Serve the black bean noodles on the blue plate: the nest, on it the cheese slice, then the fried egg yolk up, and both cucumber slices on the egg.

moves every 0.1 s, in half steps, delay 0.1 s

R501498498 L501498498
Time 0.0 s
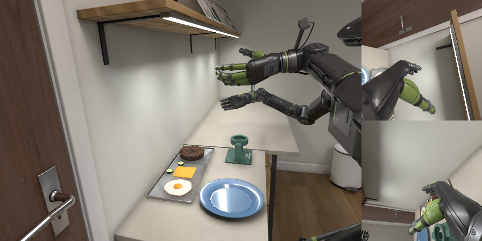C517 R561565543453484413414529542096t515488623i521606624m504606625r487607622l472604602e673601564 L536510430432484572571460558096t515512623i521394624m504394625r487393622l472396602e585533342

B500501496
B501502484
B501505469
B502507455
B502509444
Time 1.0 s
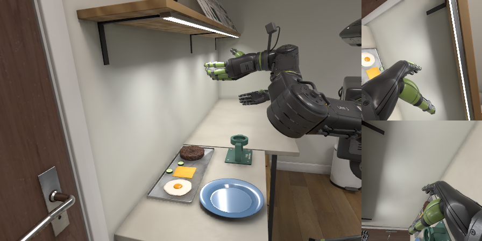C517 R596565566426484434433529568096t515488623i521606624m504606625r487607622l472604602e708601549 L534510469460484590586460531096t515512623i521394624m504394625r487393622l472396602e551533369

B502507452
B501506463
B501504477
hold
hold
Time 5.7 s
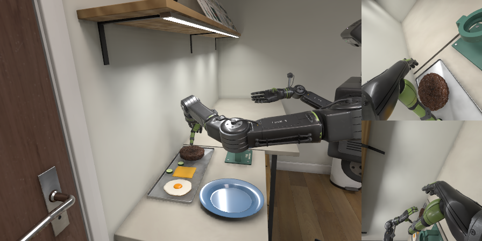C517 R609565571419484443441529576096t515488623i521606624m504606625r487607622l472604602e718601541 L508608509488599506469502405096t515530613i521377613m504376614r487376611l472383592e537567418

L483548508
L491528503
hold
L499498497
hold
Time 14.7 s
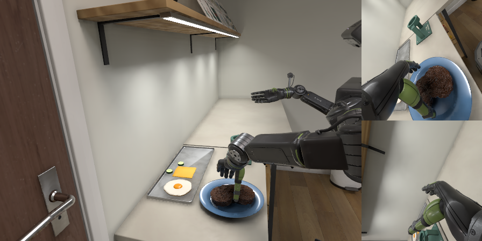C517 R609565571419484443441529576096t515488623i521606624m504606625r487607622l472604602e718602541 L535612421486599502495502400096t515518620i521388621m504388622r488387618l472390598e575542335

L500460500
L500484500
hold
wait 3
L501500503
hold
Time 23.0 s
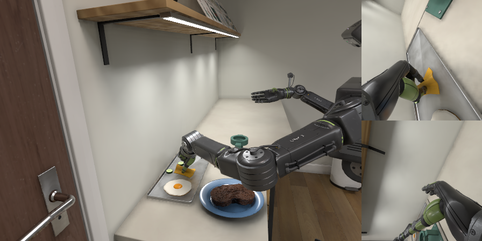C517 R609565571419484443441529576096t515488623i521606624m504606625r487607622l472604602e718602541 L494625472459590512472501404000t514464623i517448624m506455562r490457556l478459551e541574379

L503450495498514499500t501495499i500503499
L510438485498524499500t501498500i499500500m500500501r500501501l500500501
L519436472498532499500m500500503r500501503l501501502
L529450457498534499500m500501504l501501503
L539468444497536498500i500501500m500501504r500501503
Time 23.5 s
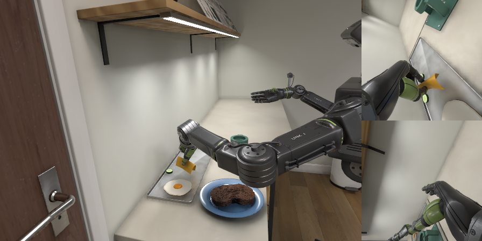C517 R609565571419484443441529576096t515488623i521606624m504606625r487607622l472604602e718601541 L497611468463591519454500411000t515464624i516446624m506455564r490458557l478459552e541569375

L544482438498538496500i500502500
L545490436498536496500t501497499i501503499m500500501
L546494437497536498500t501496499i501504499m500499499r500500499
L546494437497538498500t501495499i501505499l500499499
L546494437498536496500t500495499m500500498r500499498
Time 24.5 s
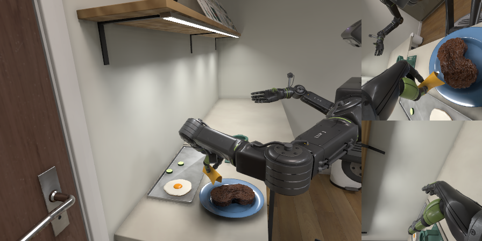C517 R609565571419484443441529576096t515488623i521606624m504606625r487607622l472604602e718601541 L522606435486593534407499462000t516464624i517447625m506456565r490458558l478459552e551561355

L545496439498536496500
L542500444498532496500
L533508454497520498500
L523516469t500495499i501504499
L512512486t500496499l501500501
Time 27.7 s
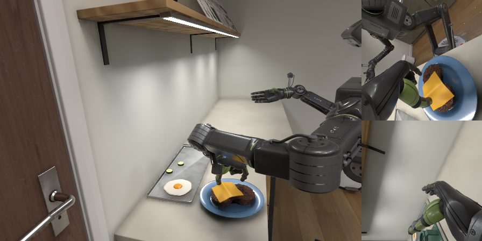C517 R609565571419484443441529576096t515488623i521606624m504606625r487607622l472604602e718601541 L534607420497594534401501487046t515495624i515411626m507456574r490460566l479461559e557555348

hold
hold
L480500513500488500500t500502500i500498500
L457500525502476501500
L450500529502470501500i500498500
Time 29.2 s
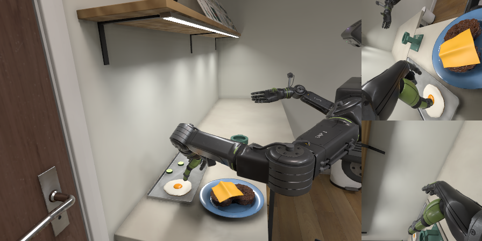C517 R609565571419485443441529576096t515488623i521606624m504606625r487607622l472604602e718601541 L501608437471592524436500423049t515497624i515409626m507456574r490460566l479461559e549562358

L456518526502464504500
L461528522502462504500
L472540517501464503500
L486546510501476503500
L498544503502488501500
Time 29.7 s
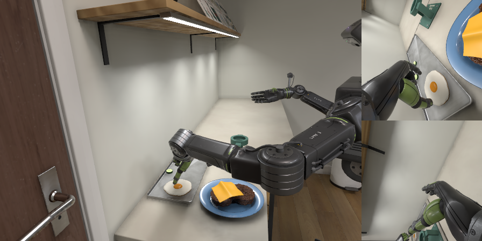C517 R609565571419484443441529576096t515488623i521606624m504606625r487607622l472604602e718601541 L489616443462592514465500406049t515497624i515409626m507456574r490460566l479461559e548565361

L500524500502494501500
hold
L503498499
hold
hold
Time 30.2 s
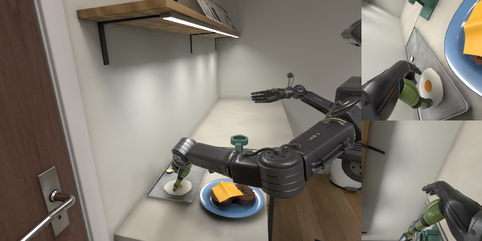C517 R609565571419484443441529576096t515488623i521606624m504606625r487607622l472604602e718601541 L489621443461591513469501405049t515497624i515409626m507456574r490460566l479461559e548566361

hold
L498508499
L496518499
L497522501
L500518500
L501512498
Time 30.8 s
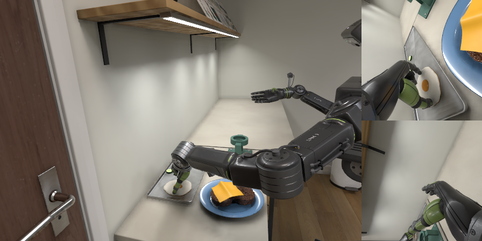C517 R609565571419484443441529576096t515488623i521606624m504606625r487607622l472604602e718601541 L488624443461591514469501405050t514498624i515409626m507456574r490460566l479461559e548568362

hold
L501510498498500499500t502500500
Lt502493500i500506500
L501508498t502487500i500512500
Lt502487500i501512500
Lt502487500i501512500
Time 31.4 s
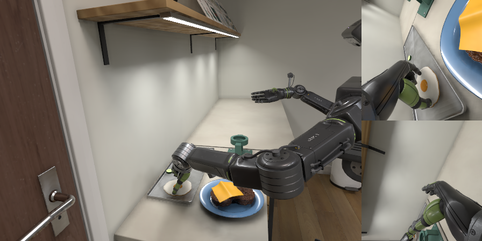C517 R609565571419484443441529576096t515488623i521606624m504606625r487607622l472604602e718601541 L488625443461591513469501405044t513494624i514413625m507456574r490460566l479461559e548568362

Lt502500500i501512500
Lt503496500i502504500
Lt503489500i502510500m500500498r500499498l500500499
Lt504480499i503515498m500500497r500500497l500500497
Lt503480498i502518498m500500497l501500497
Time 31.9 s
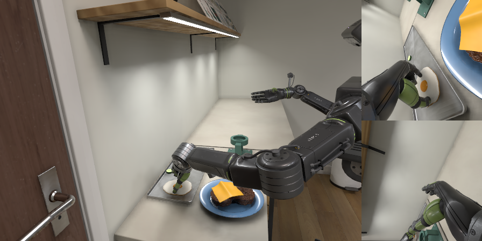C517 R609565571419484443441529576096t515488623i521606624m504606625r487607622l472604602e718601541 L488625443461591513469501405036t512489624i514419625m507456573r490460565l479461559e548568362

Lt503481498i502517498m500500497r500500497
Lt503484497i502515497m500500497r500500497l501499498
Lt503487498i502512498m500500497l500500498
Lt502489498i501511498m500500497r500500497l500500498
Lt502491498i501509498m500500497l500500498
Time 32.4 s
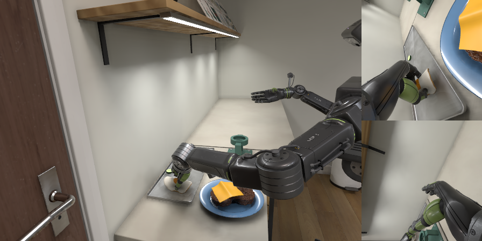C517 R609565571419484443441529576096t515488623i521606624m504606625r487607622l472604602e718601541 L488625443461591513469501405006t514468622i517438623m507456568r490460561l479460555e548568362

Lt502491498i501509498m500500497r500499497l500499498
Li501508498m500500497l500499498
Lt502493499m500499498r500499498l500499498
Lt501495499i500505499m500499498r500499498
Lt501498500i500502500l500499499
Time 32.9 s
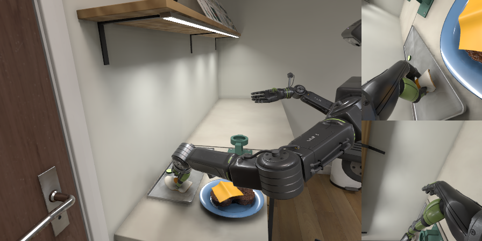C517 R609565571419484443441529576096t515488623i521606624m504606625r487607622l472604602e718601541 L488625443461591513469501405000t515464622i517443623m507456564r490459557l478459552e548568362

Lt501500501i500500501r500499499
Lt501502501i500499501m500500501r500499500
Lt501502501i499499501m500500503r500500502l501501502
Li499499501m500501504r500500503l501501503
Lt501502501i499498501m500501504r500501504l501501503
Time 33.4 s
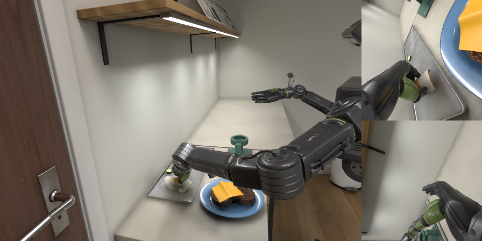C517 R609565571419484443441529576096t515488623i521606624m504606625r487607622l472604602e718601541 L489625443461591514469501405003t514466623i516440624m507456565r490458558l479459553e548568362

Lm500501504r500501503l500501503
Lt501500501i500501500m500500504r500501503l500501503
L499502497t502497500i501503499m500500502r500500501l500500501
L499496497m500499499r499499499l500499499
L501492498t502497499i501504499
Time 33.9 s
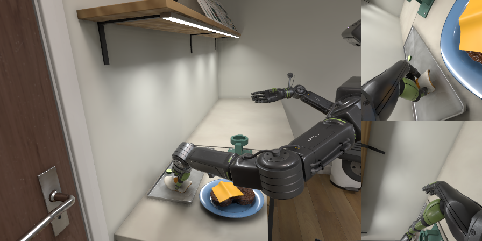C517 R609565571419484443441529576096t515488623i521606624m504606625r487607622l472604602e718601541 L488624443461591513469501405002t514466624i516440625m507456569r490459561l478460555e548568362

L501488498500502500500m500500498r500499498
L501472498500508500500l501500499
L502456497500516500500
L511446495498524499500
L519446489498530499500
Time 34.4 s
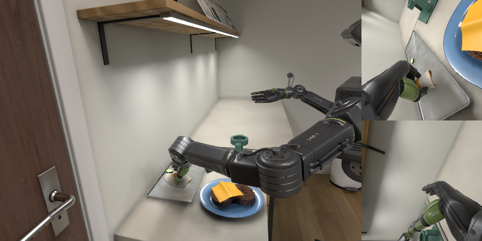C517 R609565571419484443441529576096t515488623i521606624m504606625r487607622l472604602e718601541 L489616442463592517458500409001t516465623i516442624m507456567r490458560l479459554e547566362

L531454482498534499500
L541466477498534499500
L547478476498534499500
L549486473498534499500
L552492472497534498500
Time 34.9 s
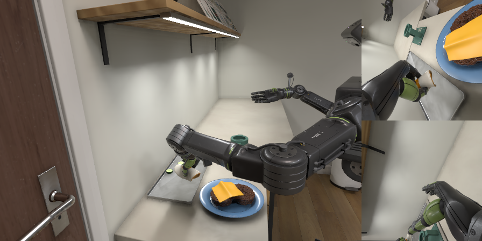C517 R609565571419484443441529576096t515488623i521606624m504606625r487607622l472604602e718601541 L500608437471592527431500427001t516465623i516442624m507456567r490458560l479459554e549563359

L552494472497534498500
L551494474499534497500
L552492472499534497500
L552494472497534498500
L551494474497534498500
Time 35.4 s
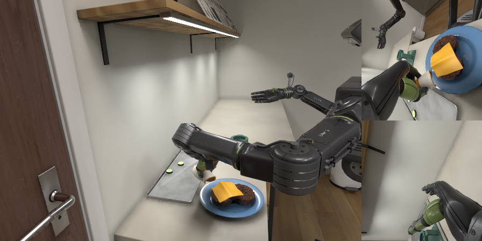C517 R609565571419484443441529576096t515488623i521606624m504606625r487607622l472604602e718601541 L515607429482593533411500453001t516465623i516442624m507456567r490458560l479459554e552560354

L550494475498534499500
L551494474498534499500
L551496474497534498500
L548500474497532498500
L539506480499520497500
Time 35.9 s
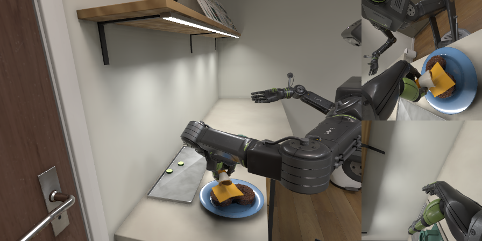C517 R609565571419484443441529576096t515488623i521606624m504606625r487607622l472604602e718601541 L529606422494594535401500484001t516465623i516442624m507456567r490458560l479459554e555557350

L529512485501508498500
L517510492
hold
L500498500498500499500
hold
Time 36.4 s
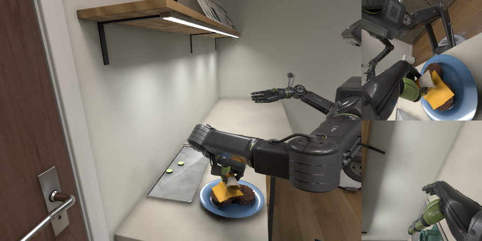C517 R609565571419484443441529576096t515488623i521606624m504606625r487607622l472604602e718601541 L533608420497594535401501488001t516465623i516442624m507456567r490458560l479459554e557555348

hold
Lt500498500
Lt499504501i499496501m499500501r500501501l500500501
Lt500515501i499485501m499501503r499500502l500500503
Lt500522501i499478501m500502505r500501506
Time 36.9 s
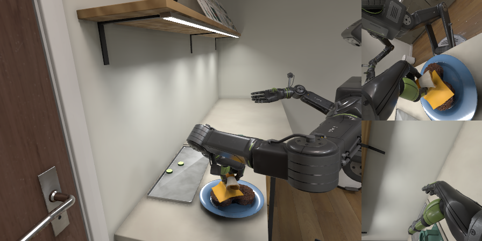C517 R609565571419484443441529576096t515488623i521606624m504606625r487607622l472604602e718601541 L533608420497594535401501488009t515470624i516436625m506457568r490459560l479460555e557555349

Lt500520500i499480500l500500503
Lt500515499i500485499m500499505r500502503
Lt500505500i500495500r500500502
Lt500501500i500501500r500500501l500501501
Lt500498500i500503500
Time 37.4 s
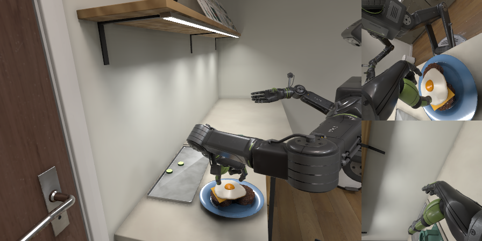C517 R609565571419484443441529576096t515488623i521606624m504606625r487607622l472604602e718601541 L533608420497594535401501488039t515491624i515416625m506457574r490460566l478460558e557555349

hold
Ll500500501
L502492501l501500501
L502488501
hold
L500496500
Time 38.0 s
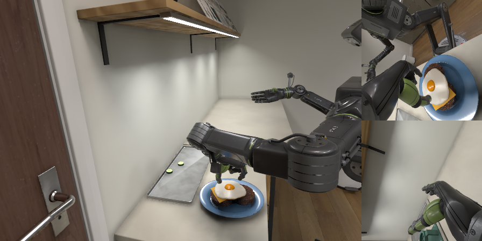C517 R609565571419484443441529576096t515488623i521606624m504606625r487607622l472604602e718601541 L533607421497594535401501488037t515489624i515418625m506456575r490460566l479460559e557555349

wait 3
Lt500502501i500496501
Lt500509501i500489501
Lt500517500i500482500
Lt500520499i500482498
Lt500515498i500488497
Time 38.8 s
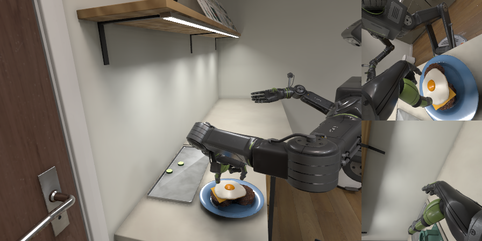C517 R609565571419484443441529576096t515488623i521606624m504606625r487607622l472604602e718601541 L533607421497594535401501488056t515501625i515403626m506456575r490460566l479460559e557555349

hold
hold
hold
L482500520502492501500t500495501i500505500
L461502541503484502500t500489501i500511500
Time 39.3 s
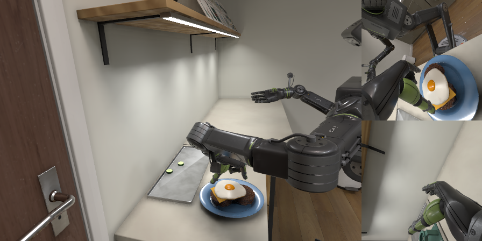C517 R609565571419484443441529576096t515488623i521606624m504606625r487607622l472604602e718601541 L533607421496594535401501487069t515512623i515399625m506456575r490460566l479460559e556556350

L448502554502474504500t500486501
L443502558502468504500t500488498
L441502560505466503500t500489492i500507489
L444502559505464503500t501488484i501512482e478516533
L444502559504464505500t501490485i501511484e482514531
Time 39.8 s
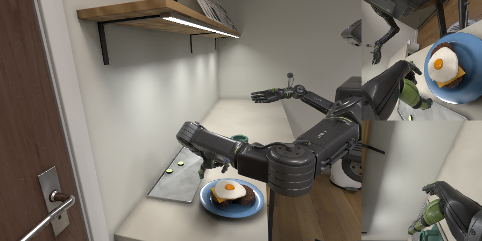C517 R609565571419484443441529576096t515488623i521606624m504606625r487607622l472604602e718601541 L517608436485592535408500461041t515492620i515416621m506456575r490460566l479460559e549563359

L443502558504464505500t501490489i501508491e479512536
L441502560504464505500t499494497i500504499m500500499r500500499l500500499e479512539
L441502560504464505500t499498499i500502500r499500500l500501500e481514540
L441502560504464505500t500496499i501504499r500500499e481514543
L443502558504466505500t500499499i500500499r500500501e482514546
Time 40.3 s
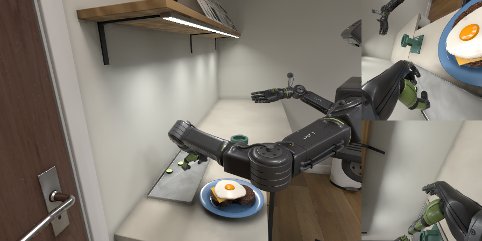C517 R609565571419484443441529576096t515488623i521606624m504606625r487607622l472604602e718601541 L500610452471591530427498432025t516481607i516426608m506456574r490460566l479461559e543567371

L444502559506466506500r500500501
L444502559506464506500t500501500m500500501r500500501
L444506559504464505500r500500499
L445514557504464505500r500500499
L455532547504466505500
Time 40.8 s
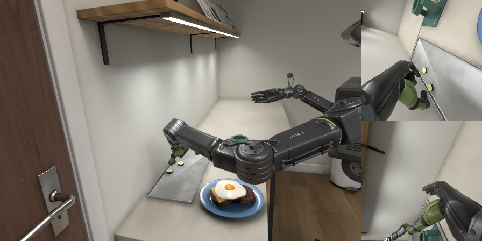C517 R609565571419484443441529576096t515488623i521606624m504606625r487607622l472604602e718601541 L483612469459589521453499412024t516480606i516426607m506456575r490460566l479461560e539571386

L468546534504470505500
L483550518502482504500
L495544504
L499526497
hold
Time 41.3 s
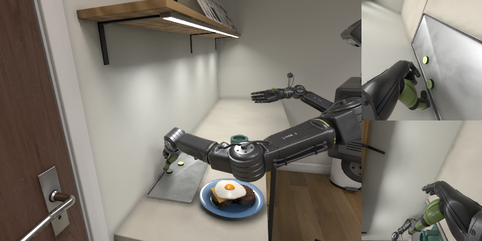C517 R609565571419484443441529576096t515488623i521606624m504606625r487607622l472604602e718601541 L477624475454587515469500405024t516480606i516426607m506456575r490460566l479461559e539575390

hold
hold
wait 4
L497510501
L493524503
L495526504501500498500
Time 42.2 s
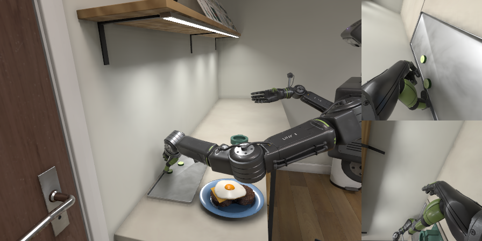C517 R609565571419484443441529576096t515488623i521606624m504606625r487607622l472604602e718601541 L476626475454587515469500405024t516480606i516426607m506456575r490460566l479461559e539577392

L497518501
L501508498
hold
Lt501500500
Lt502495500i501506500
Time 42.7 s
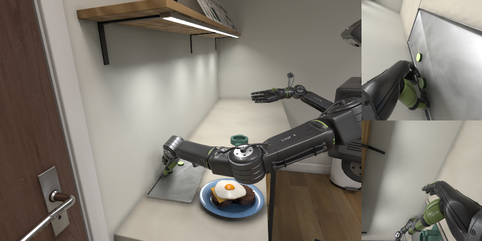C517 R609565571419484443441529576096t515488623i521606624m504606625r487607622l472604602e718601541 L475629475454587516469501405024t516480606i516426607m506456575r490460566l479461559e539578393

Lt502489500i501511501
Li501511501
Lt501491500i501504500
Li501505500
Lt500504500i501502499m500500499
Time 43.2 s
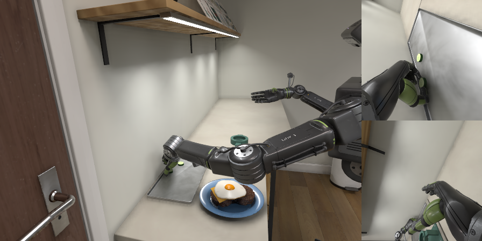C517 R609565571419484443441529576096t515488623i521606624m504606625r487607622l472604602e718601541 L475629475454587516469501405010t517470607i518434608m506456575r490460566l479461559e539578393

Lt500506499i500503499m500500498r500500499l500499499
Lt500504499i500504499r500500498l500499498
Lm500500498
hold
Lm500500499
hold
L502496497
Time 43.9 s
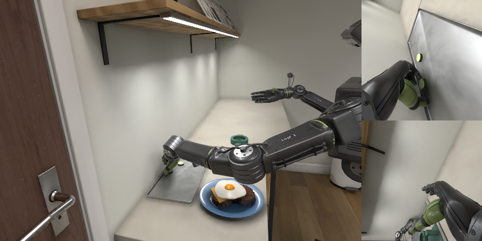C517 R609565571419484443441529576096t515488623i521606624m504606625r487607622l472604602e718601541 L476629476454587516469501405014t517475606i518436607m506457572r490460564l479460558e539578393

L502490497
L501482498
L501476498
L501466498
L505456496
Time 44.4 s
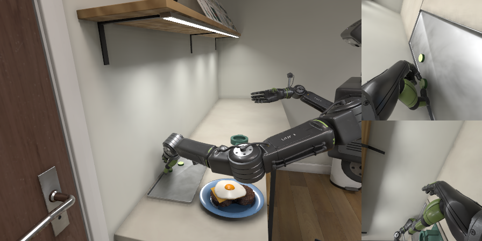C517 R609565571419484443441529576096t515488623i521606624m504606625r487607622l472604602e718601541 L476625475454588515469500405014t517475606i518437607m506457572r490460564l479460558e539576392

L515446484498500499500
L528444468
L546460449499500497500
L560476434499500497500
L566488429499500494500
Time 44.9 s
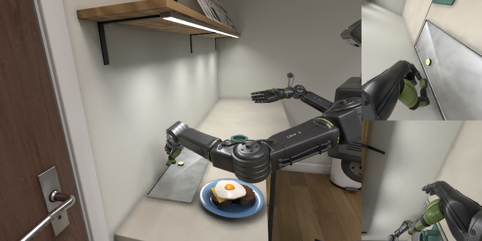C517 R609565571419484443441529576096t515488623i521606624m504606625r487607622l472604602e718601541 L483613467455588514469500405014t517475606i518437607m506457572r490460564l479460558e541569376

L567492427
L567494427498500496500
L567496427498500496500
L567496427499500494500
L567494427499500494500
